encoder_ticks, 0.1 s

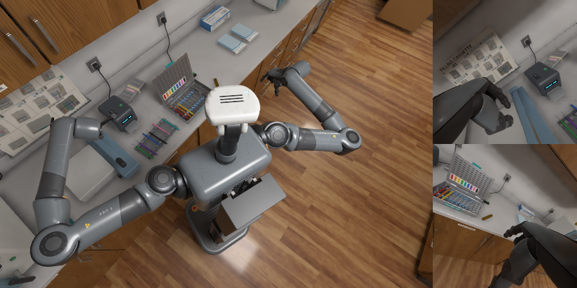R joints -62 62 61 136 83 -60 8, 345 -495 248, 0 0 -100, 100 0 0, 71, tips 17 -13 122, 29 105 124, 6 44 75, -13 40 67. L joints 98 121 -91 126 -100 64 -126, 460 358 311, 3 -2 -100, -92 -39 -2, 5, tips 16 -31 123, 25 -61 125, 6 -44 75, -13 -40 67. Torso joints 756. Base. Camera -150 187 1121, 36 -26 -90, -52 -85 4
1346,2753,2739,3597,2991,1365,2138,71,17,-13,122,29,105,124,6,44,75,-13,40,67,3166,3430,1014,3484,907,2777,610,5,16,-31,123,25,-61,125,6,-44,75,-13,-40,67,756,0,0,2048

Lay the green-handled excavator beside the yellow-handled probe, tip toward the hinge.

1347,2753,2738,3596,2990,1366,2137,71,17,-13,122,29,105,123,6,44,75,-13,40,68,3141,3424,1043,3468,916,2802,608,5,17,-31,123,25,-61,125,6,-44,74,-13,-40,67,756,0,0,2048
